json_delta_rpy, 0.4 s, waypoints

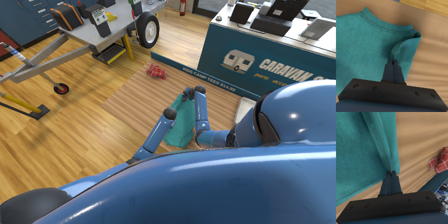R 592 -325 34, 52 18 -83, 65 55 52, 3. L 375 -102 42, 11 6 -99, 76 64 13, 4. Base. Head -18 62. Camera 91 -20 807, 45 -14 -88, -31 -95 0

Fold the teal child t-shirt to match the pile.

{"right": {"position": {"x": -2.3, "y": -1.9, "z": -9.7}, "rotation": {"roll": 1.6, "pitch": -2.5, "yaw": -0.4}, "grip": 0.02}, "left": {"position": {"x": -2.0, "y": -2.1, "z": -16.8}, "rotation": {"roll": 0.2, "pitch": -0.8, "yaw": 0.0}, "grip": 0.01}}
